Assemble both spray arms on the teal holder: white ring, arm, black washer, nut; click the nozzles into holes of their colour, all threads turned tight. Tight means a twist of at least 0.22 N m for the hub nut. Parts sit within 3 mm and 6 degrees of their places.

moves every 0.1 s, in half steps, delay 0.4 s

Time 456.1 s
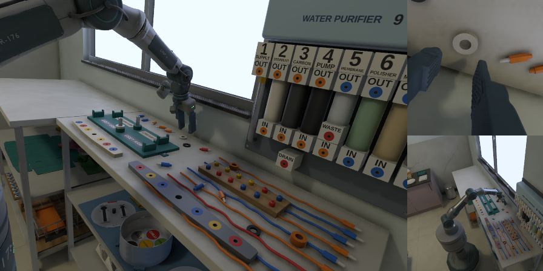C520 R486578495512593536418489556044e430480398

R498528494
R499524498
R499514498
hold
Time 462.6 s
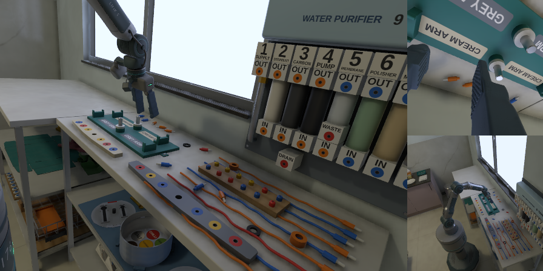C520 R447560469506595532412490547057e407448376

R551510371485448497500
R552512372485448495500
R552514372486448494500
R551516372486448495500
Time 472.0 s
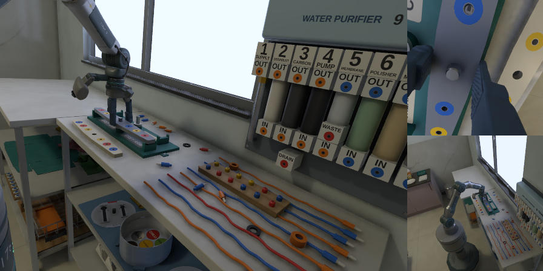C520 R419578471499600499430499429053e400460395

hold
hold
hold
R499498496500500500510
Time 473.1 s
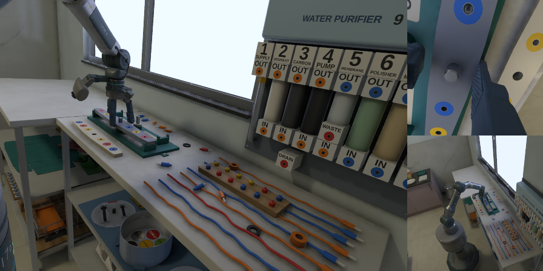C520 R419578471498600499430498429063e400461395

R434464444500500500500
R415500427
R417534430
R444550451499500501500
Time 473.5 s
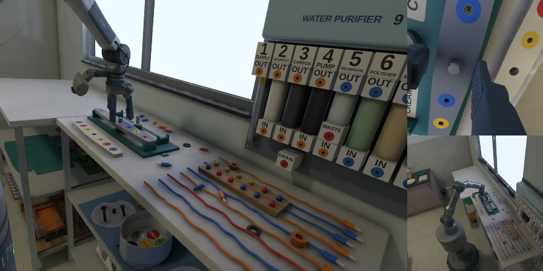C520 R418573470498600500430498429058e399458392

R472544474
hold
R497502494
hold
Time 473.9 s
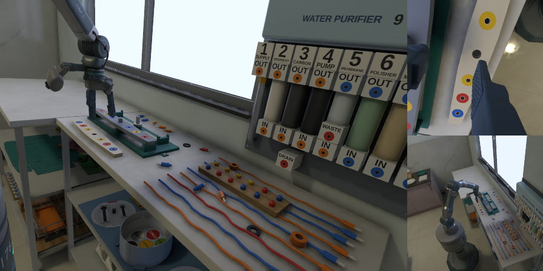C520 R403571457499600500430499429058e391449383

hold
hold
hold
R500496497
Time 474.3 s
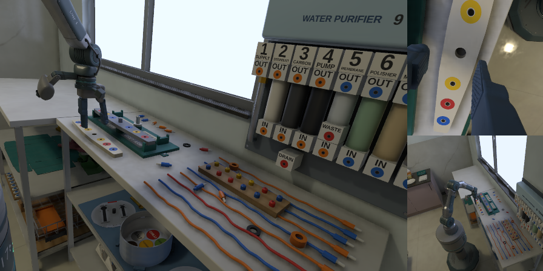C520 R399578454498600499430498429058e390450384

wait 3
R503508492
R506518486
R504528487
R501532493
R499536496
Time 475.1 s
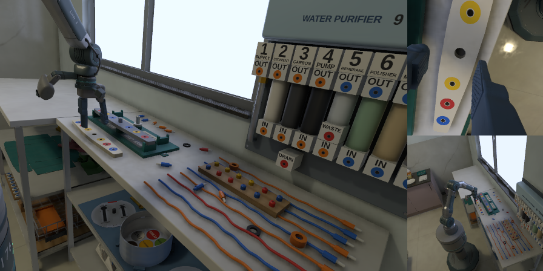C520 R399577454498600499430498429058e391450384

R499534499
R499520499
hold
R499496496
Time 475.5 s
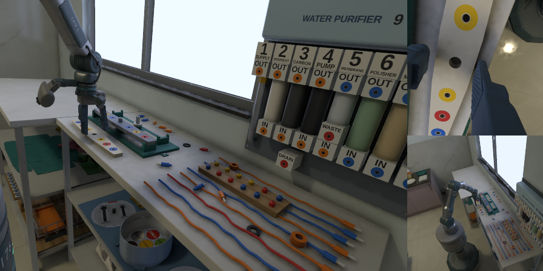C520 R400584453498600499430498429058e391452386

R499496496500500500482
hold
hold
hold
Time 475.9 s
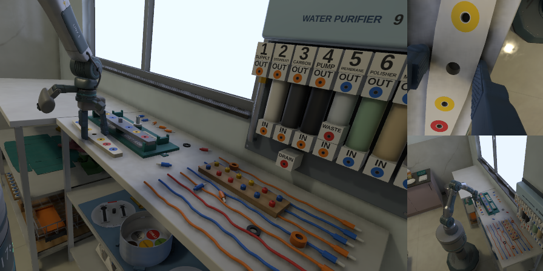C520 R400588453498600499430498429058e392454389

R500494497
R500474497
R501450499
R507428507
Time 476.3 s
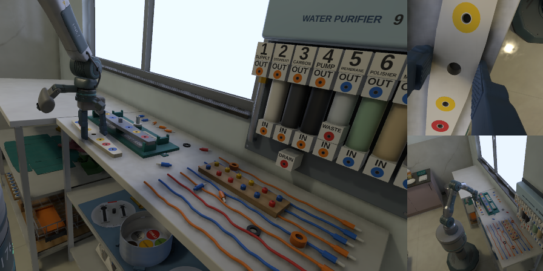C520 R400588453498600499430498429053e392454389

R517422517
R535430533
R549444547
R559458557499500499500
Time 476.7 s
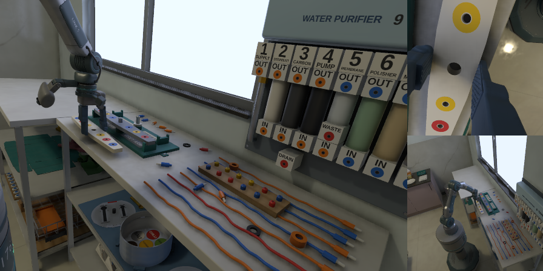C520 R400582453498600499430498429053e391452386

R563470561
R565480562500500497500
R565488562
R566496564
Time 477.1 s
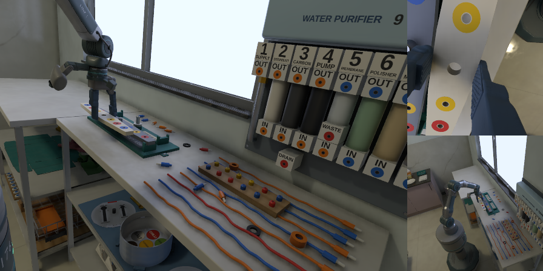C520 R408568461498600499430497429053e394450384

R565502562
R555508552500500497500
R541512538
R521508518
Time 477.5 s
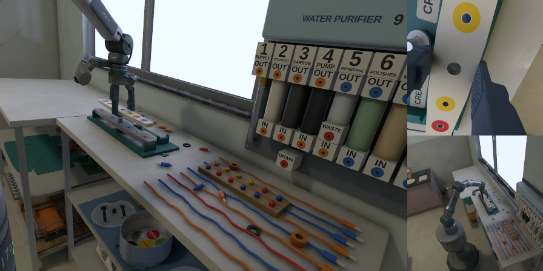C520 R422565474498600497430497428053e400458392

R507500504
hold
hold
hold
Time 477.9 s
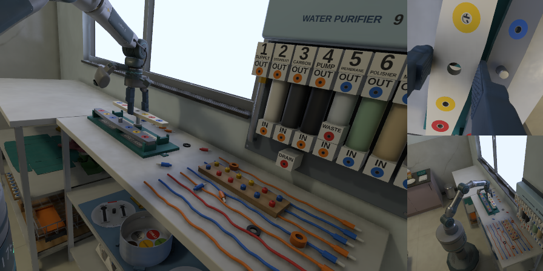C520 R433568485499600497430497428053e406470402

hold
R499504499501498499500
R499510499
R497516497
R500516497
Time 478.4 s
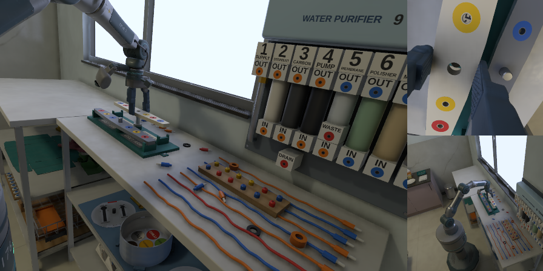C520 R433568485499600497430498428053e406470402

R500518497
R500518497
R499514499
R499510499
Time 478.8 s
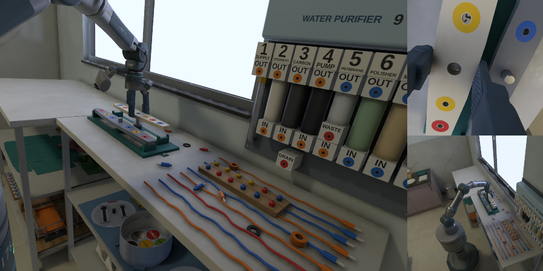C520 R433571485500600498431498428053e406470402

R499506499500502500500
R500502497499504499500
R499500499499506499500
R499498499501506499500
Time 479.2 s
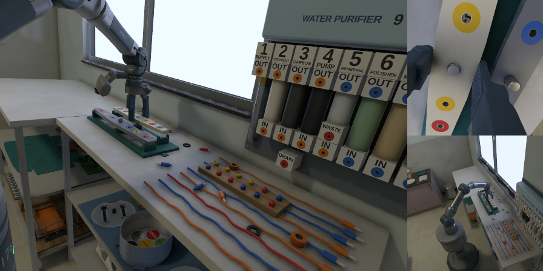C520 R433575485500600498431498428053e407472403

R501500499503504500500
R501502499503502500500
R501502499501500501500
R500500497501496501500
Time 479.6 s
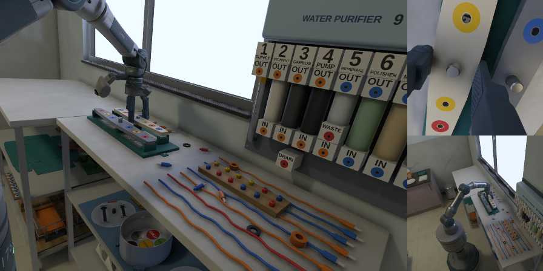C520 R432576485500600498429498429053e407473404

R501500496
hold
R499500496
R497502497501500501500
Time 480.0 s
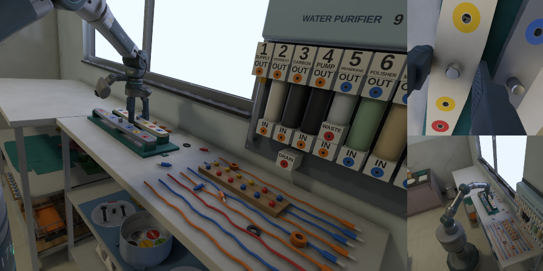C520 R433577486499600498430498429053e407473404

hold
hold
hold
hold
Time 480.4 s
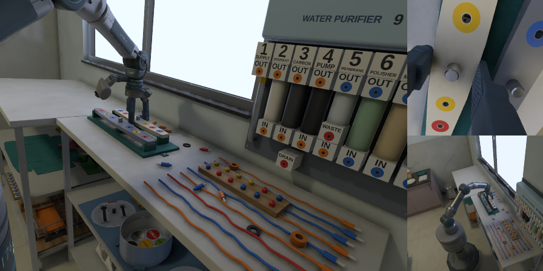C520 R433578485498600499430498428053e407473404

hold
hold
R499498496
hold
hold
R497498497500500500500
R497498497500500500510
R497498497500500500508
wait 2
R500484497
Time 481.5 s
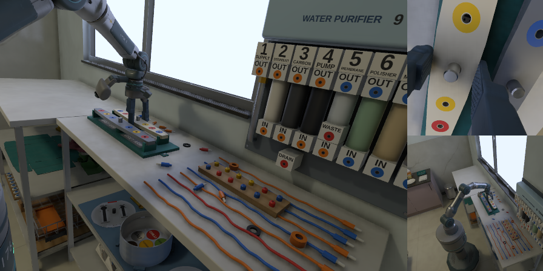C520 R433578485498600499430498428053e407473404

R500462497
R516446493501510501500
R543444489501528504500
R572456483503548508472
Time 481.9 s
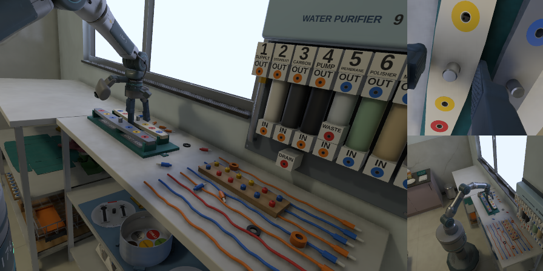C520 R432578485498600499430498428061e407473404

R593474480504562511500
R598488477505570513500
R593498480507574513500
R586502483509574510500
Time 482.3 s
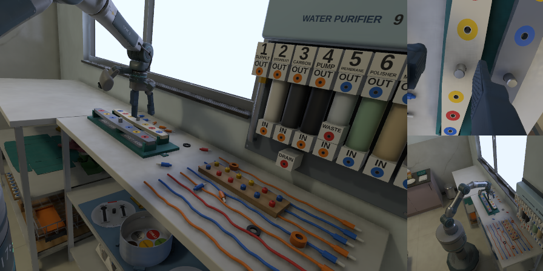C520 R438569484496600500421497438061e409470401

R584506482511574506500
R585510483512574506500
R587514482513574505500
R590522482513574503500
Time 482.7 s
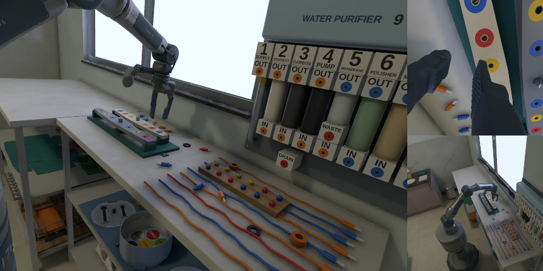C520 R460567480488599509401489491033e423472396

R596532480513572501500
R584542483512562500500
R559546487510544499500
R531536493507524498500
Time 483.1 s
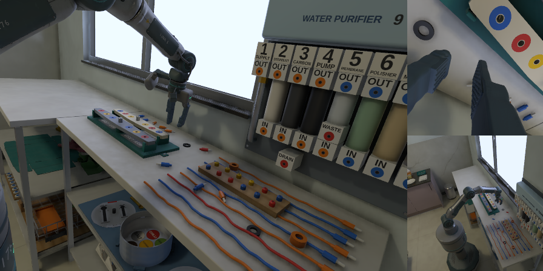C520 R479571477493597522411484542033e431472391

R511516496502510497500
hold
hold
hold
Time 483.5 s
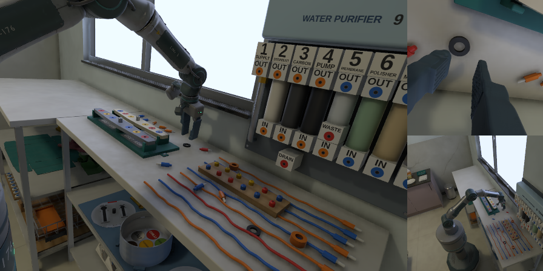C520 R492580475501595530430479568033e437476390

R498516499
R498532499
R500536497
R500526497
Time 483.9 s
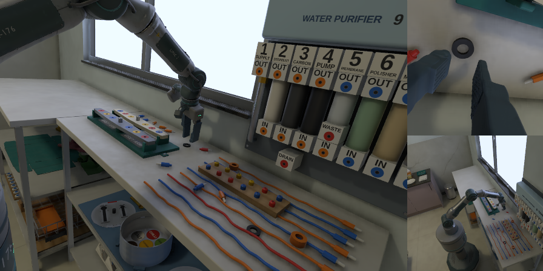C520 R492580475502595530431480569033e436476390

R500512497
R497506498502500501497
hold
hold
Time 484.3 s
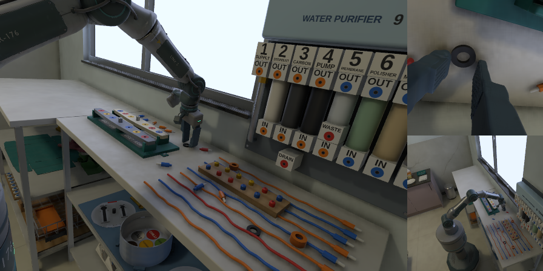C520 R492586475502596530430480569033e437478391

R497506498
R497506500502500501495
hold
R496506499
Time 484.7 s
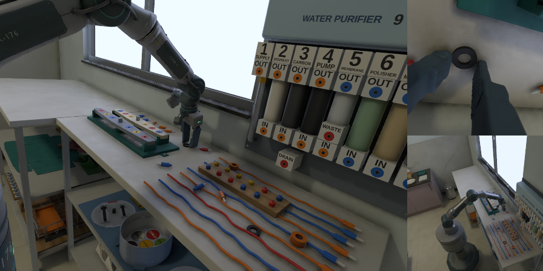C520 R493587475503595530430480569029e438479391

hold
R497504498
R497498498500500500496
R497488498500500500509
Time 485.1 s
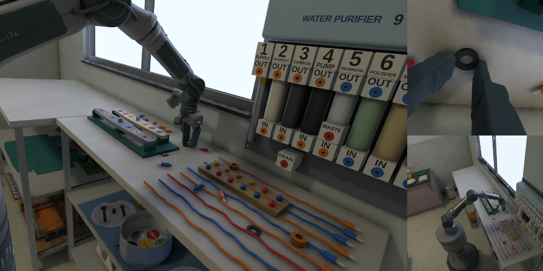C520 R493587475503595530430480569027e438479392

R497470498
R498456499
R500466497
R500484497
R500496497
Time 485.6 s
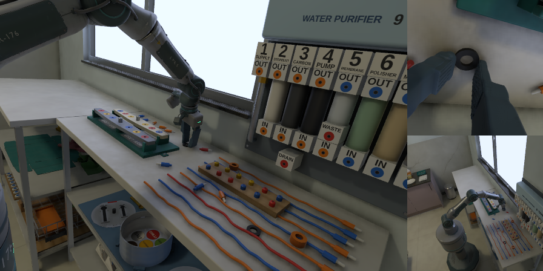C520 R492587475503595530430480569027e437479391

hold
hold
hold
R476474500
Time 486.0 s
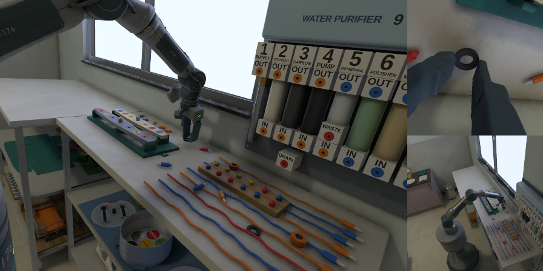C520 R492581475503595530430480569027e436476390

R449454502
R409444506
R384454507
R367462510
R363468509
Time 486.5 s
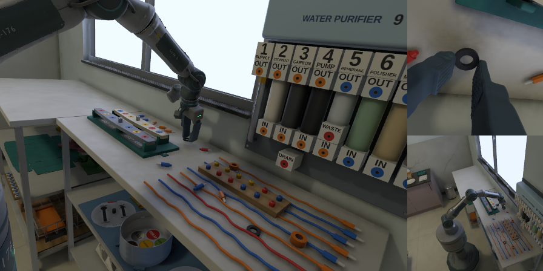C520 R490578475503595530430480569027e433472389

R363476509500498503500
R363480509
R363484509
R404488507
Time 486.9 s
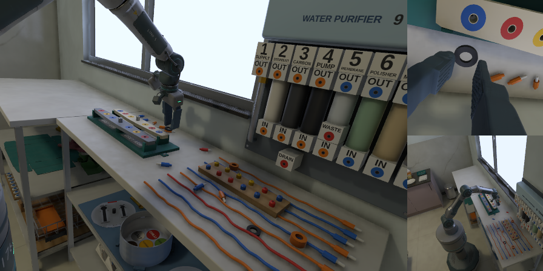C520 R465569477503595530431481569026e418460386

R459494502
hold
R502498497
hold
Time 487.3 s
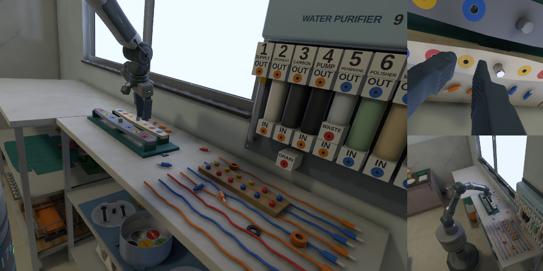C520 R440566479502595530430480569026e407454385

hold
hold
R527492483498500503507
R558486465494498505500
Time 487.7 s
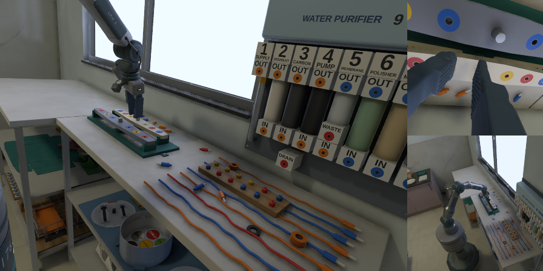C520 R435566479502595530430480569026e405454385

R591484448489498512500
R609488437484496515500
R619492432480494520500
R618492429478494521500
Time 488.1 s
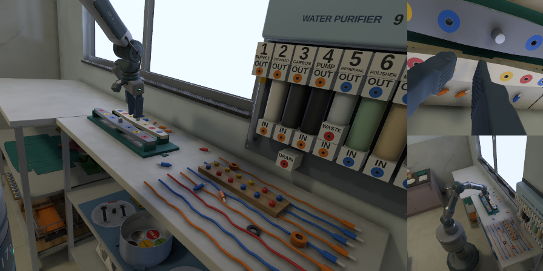C520 R437566479501596529430480569026e406454384

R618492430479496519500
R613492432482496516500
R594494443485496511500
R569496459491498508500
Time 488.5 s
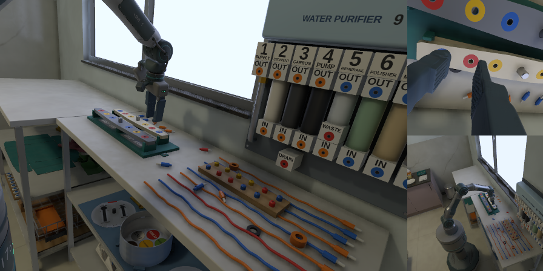C520 R461563465488598517430479569033e423460383

R535496478
R511498491
hold
hold
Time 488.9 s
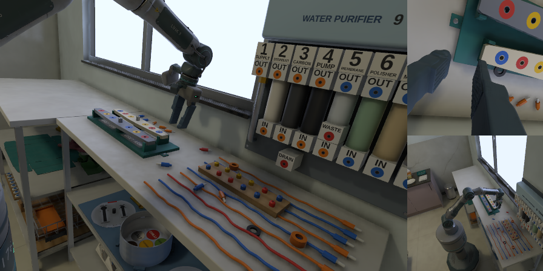C520 R481562454477597506430479569033e435468383

hold
hold
R485496527504500495500
R470496559508502491500
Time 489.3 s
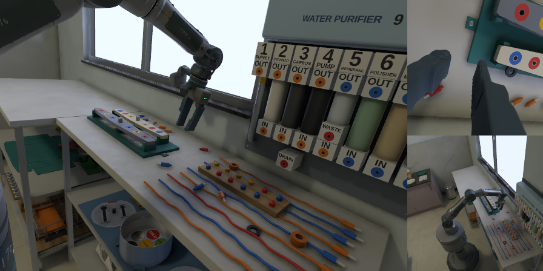C520 R486562452476597505431479569033e438471383

R452500594516504485500
R445510612521506479500
R444528615526506475500
R449546606526506475500
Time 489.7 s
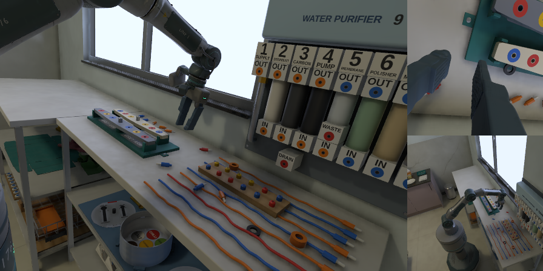C520 R483562457479597507430480569033e436471385

R465558572521506481500
R482556536514504488500
R496534512
R499510502
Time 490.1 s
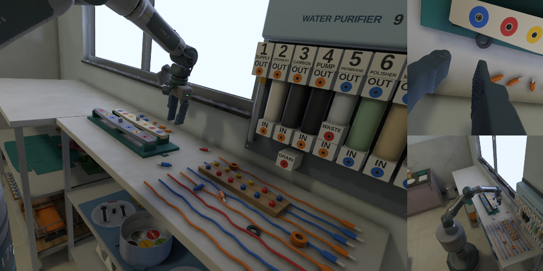C520 R472568480495597523430480569033e427470392

hold
hold
R481502479
R467510461
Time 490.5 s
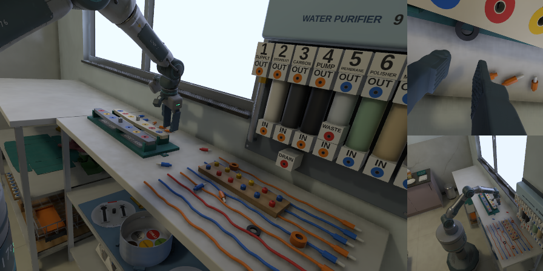C520 R470576486500596528430480569033e425472395

R472512467
R489516484
R500522497500500500500
R500522497
